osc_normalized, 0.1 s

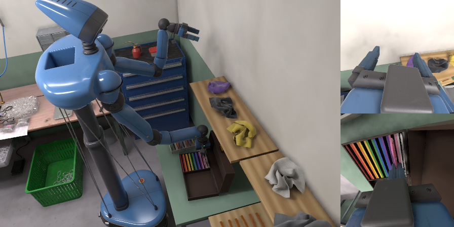R 548 -190 93, 0 0 -100, 99 -13 0, 4. L 676 234 743, 87 -32 -37, -35 -94 0, 94. Base. Camera 167 -1257 1463, 13 74 -66, 96 -26 -9

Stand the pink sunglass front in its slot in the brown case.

[0.000, 0.000, -0.032, 0.000, 0.000, 0.000, 0.90, 0.000, 0.000, 0.000, 0.000, 0.000, 0.000, -1.00, 0.000, 0.000, 0.000]
